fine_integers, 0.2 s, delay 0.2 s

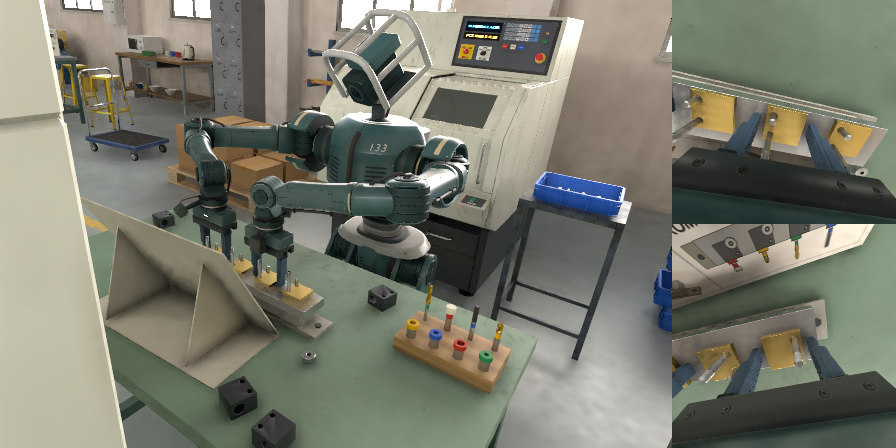R 441 -201 76, 0 0 -100, -1 -100 0, 63. L 440 -21 74, 0 0 -100, 0 100 0, 64. Base. Camera 1121 612 631, -76 -51 -41, -57 82 6
44069,-20132,7551,-31370,83,-56,6264,44002,-2144,7446,-17,-31383,-15,6354,0,0,0

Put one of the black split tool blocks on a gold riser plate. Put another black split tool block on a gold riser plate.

44053,-20124,9110,-31377,76,-62,6624,43987,-2155,9243,-26,-31368,-5,6623,6,1,0
